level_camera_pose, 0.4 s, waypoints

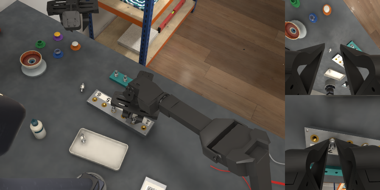R 35 843 451, -1 100 2, -95 -1 30, 14. L -162 687 696, 2 100 2, 99 -2 13, 33. Camera 882, 6 84 55, 100 -8 0
R509711363499600502405499530014 L459672424502600502599498513033

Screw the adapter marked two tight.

R509711363499600502457498590010 L460672424
